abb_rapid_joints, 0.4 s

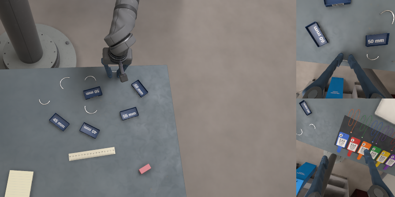R joints 83 71 -75 122 135 -122 92, 420 -341 207, 0 0 -100, 2 -100 0, 124. L joints 64 22 -71 71 100 -110 48, 616 130 14, 0 0 -100, -54 -84 0, 17. Camera 982 -226 1110, -18 34 -92, 60 78 17
T_ROB_R: MoveAbsJ [82.8,70.7,-74.7,121.8,134.8,-122.2,91.9], vmax, fine, tool0;
T_ROB_R: g_MoveTo 124.0;
T_ROB_L: MoveAbsJ [64.3,21.6,-70.7,71.4,100.0,-110.0,48.1], vmax, fine, tool0;
T_ROB_L: g_MoveTo 17.1;

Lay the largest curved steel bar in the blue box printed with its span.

T_ROB_R: MoveAbsJ [82.8,70.6,-74.7,121.8,134.8,-122.3,92.0], vmax, fine, tool0;
T_ROB_L: MoveAbsJ [64.1,24.0,-70.9,75.2,101.2,-110.8,50.0], vmax, fine, tool0;
T_ROB_L: g_MoveTo 17.2;
